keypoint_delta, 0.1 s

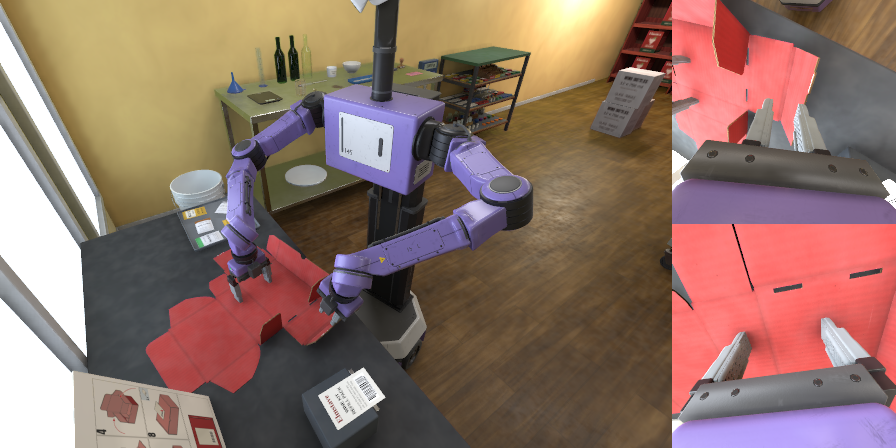R -260 748 677, 0 100 0, 69 0 72, 94. L -25 674 522, -25 94 24, 67 35 -66, 30. Base. Camera 763, -1 61 80, 100 2 0

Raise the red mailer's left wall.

R500514500502501501502500501 L508529488502499500502499500 B500500500
